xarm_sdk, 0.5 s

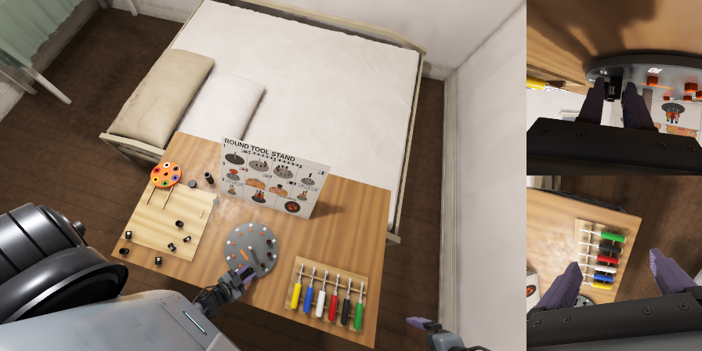R 300 -400 319, 0 0 -100, -71 -71 0, 94. L 148 60 38, 75 -20 -63, 26 97 0, 29. Base. Camera 204 34 1011, 29 22 -93, 61 -79 0
right.set_servo_cartesian([299.8, -400.1, 318.6, -179.9, 0.0, -45.1])
right.set_gripper_position(850)
left.set_servo_cartesian([147.7, 59.7, 37.9, 180.0, 50.9, 164.9])
left.set_gripper_position(259)
base.move(0.0, 0.0, 0.0)

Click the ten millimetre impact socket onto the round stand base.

right.set_servo_cartesian([299.7, -399.8, 318.3, -179.9, 0.0, -45.1])
left.set_servo_cartesian([143.5, 84.9, 75.7, 179.9, 49.1, 149.1])
